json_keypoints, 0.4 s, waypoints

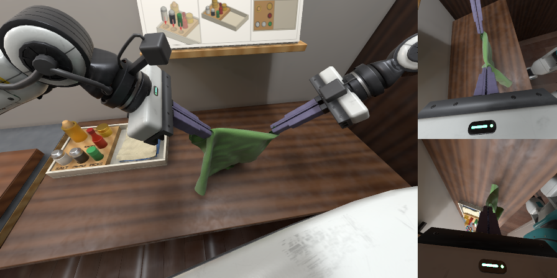R 367 -302 1006, 28 59 -76, -96 17 -23, 2. L 381 -95 1048, 7 -64 -76, -96 17 -22, 2. Base. Head -19 49. Camera 144 -25 1302, 62 -21 -75, -32 -95 0
{"right": {"points": [332.9, -372.3, 1097.0, 377.4, -303.6, 1008.6, 356.2, -299.9, 1003.6]}, "left": {"points": [373.3, -17.9, 1139.4, 370.8, -93.0, 1045.3, 391.8, -96.7, 1050.2]}, "base": [0.0, 0.0, 0.000], "head": [-0.328, 0.850]}

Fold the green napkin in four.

{"right": {"points": [297.3, -361.4, 1152.5, 343.3, -288.9, 1068.1, 324.3, -285.6, 1062.9]}, "left": {"points": [349.4, 5.5, 1176.4, 348.7, -75.4, 1087.2, 368.1, -78.8, 1092.5]}, "base": [0.0, 0.1, 0.000], "head": [-0.327, 0.850]}
